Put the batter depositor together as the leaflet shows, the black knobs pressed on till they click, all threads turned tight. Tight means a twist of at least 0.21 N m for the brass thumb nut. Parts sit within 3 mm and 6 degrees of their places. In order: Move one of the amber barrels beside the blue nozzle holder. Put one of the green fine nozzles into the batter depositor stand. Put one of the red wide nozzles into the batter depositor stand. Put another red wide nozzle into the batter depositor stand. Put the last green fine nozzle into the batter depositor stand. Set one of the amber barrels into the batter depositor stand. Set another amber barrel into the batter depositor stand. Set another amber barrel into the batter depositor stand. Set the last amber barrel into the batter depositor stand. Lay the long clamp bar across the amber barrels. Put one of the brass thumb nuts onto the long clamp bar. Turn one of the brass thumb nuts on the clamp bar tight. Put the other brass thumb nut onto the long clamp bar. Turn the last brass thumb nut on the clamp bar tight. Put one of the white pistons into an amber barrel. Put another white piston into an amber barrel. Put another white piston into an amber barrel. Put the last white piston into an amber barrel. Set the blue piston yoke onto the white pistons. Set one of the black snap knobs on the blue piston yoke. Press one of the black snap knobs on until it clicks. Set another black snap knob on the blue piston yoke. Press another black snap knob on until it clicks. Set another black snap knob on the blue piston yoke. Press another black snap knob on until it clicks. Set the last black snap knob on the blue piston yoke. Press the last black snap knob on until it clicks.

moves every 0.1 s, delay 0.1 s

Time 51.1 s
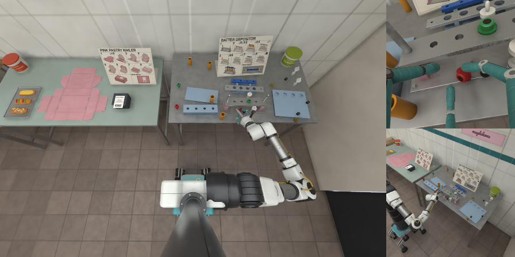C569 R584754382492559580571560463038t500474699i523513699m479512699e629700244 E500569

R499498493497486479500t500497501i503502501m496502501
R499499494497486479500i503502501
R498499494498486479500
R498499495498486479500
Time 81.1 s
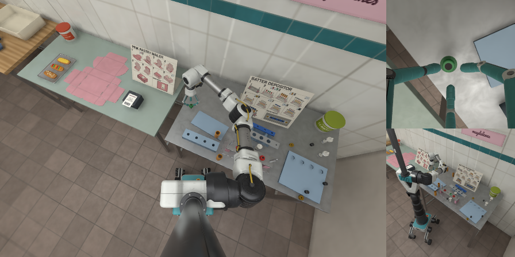C569 R494750398500600500504500400038t500475700i522513699m479512700e560678336 E500569

R500500499500507500500
R500501500500510500500
R500501500500513499500
R500501500500513499500
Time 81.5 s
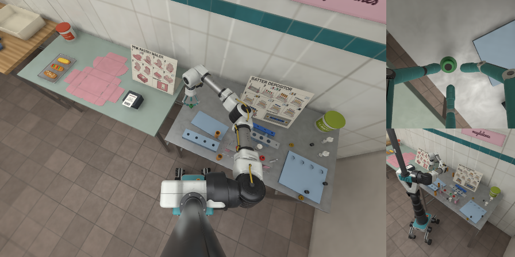C569 R494750398500600500498500400038t500475700i522513699m479512700e560678336 E500569

R500500500500511500500
R500500499500508500500
hold
hold
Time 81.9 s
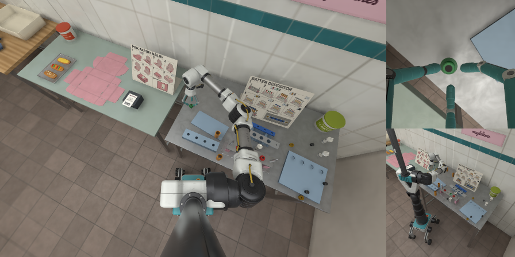C569 R495750398500600500485500401038t500475700i522513699m479512700e560678336 E500569

R499499499
hold
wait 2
R498503500
R497508501
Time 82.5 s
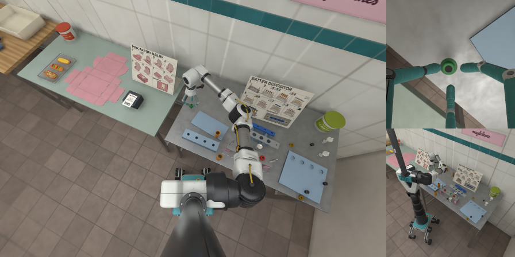C569 R495751398500600500483500401038t500475700i522513699m479512700e560678336 E500569

R496515502
R496519501
R497519500
R498515499500500500500
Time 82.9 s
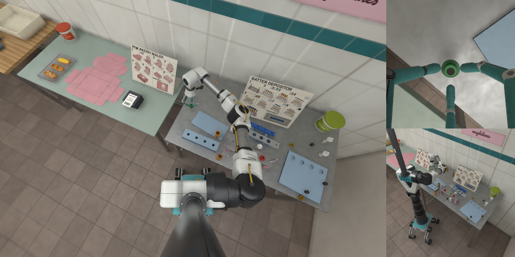C569 R494756399500600500483500401038t500475700i522513699m479512700e558680336 E500569

R499509499
R500504499
hold
Rt500503500i498499500m503498500
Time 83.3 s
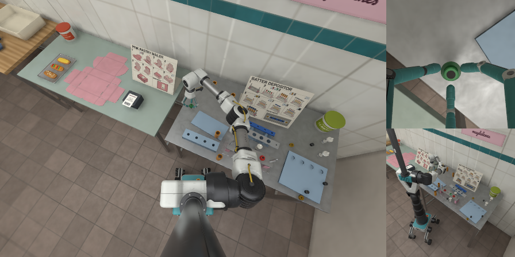C569 R494759399500600500483500401038t500475700i522513699m479512700e557681336 E500569

Rt500505500i496498500m505497500
Rt500505500i496498500
Rt500505500i496498500m505497500
Rt500504500i496498500
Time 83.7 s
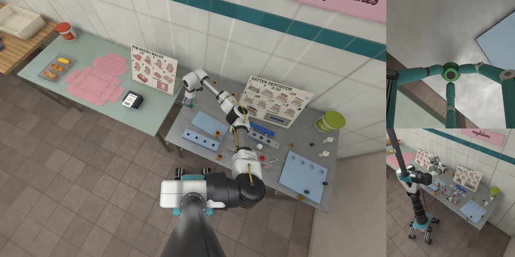C569 R494759399500600500483500401027t500480700i518511699m483510700e557682336 E500569

Rt500501500i500499500m501499500
Rt500507498i492495498m508495497
Rt500513495i484491494m516491493
Rt500517494i479488492m520489492
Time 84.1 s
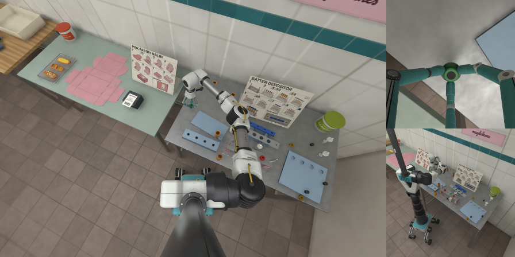C569 R494759399500600500483500401021t500483699i516509699m486508699e557682336 E500569

Rm519489492
Rt500514495
Rm519489492
Ri481487491
hold
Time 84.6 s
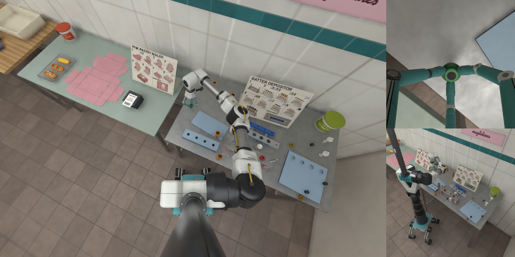C569 R494759399500600500483500401020t500485698i515510699m487507699e557682336 E500569

hold
hold
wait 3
R501493498
R503486496
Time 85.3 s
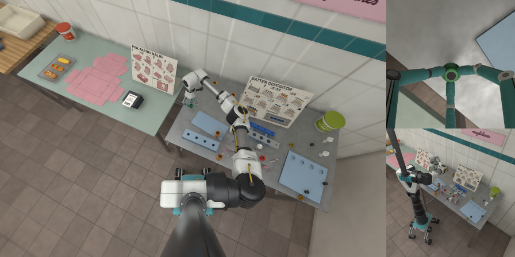C569 R494759399500600500483500401019t500484698i515510699m487507699e557682336 E500569

R515480490
R528477481
R543478473
R552480466i482486492m520491492
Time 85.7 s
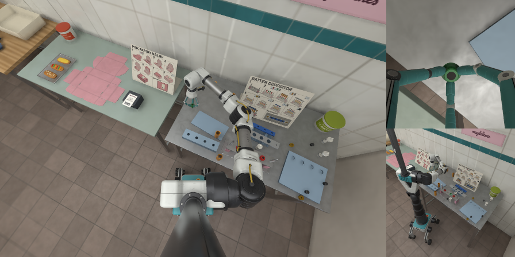C569 R498754397500600500483500401019t500484698i514510699m487507699e564680335 E500569

R557483462
R557483459
R556483458
R555482457
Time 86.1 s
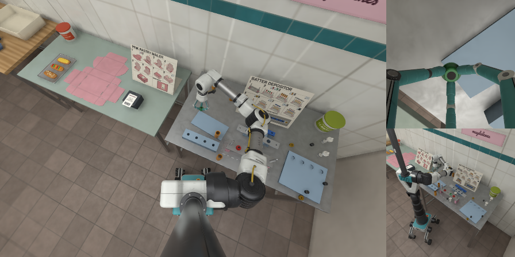C569 R515748385500600501483501401019t500484698i515509699m488508699e585680328 E500569

R554481455
R553481454
R551481453
R551481452i480487492m518489493
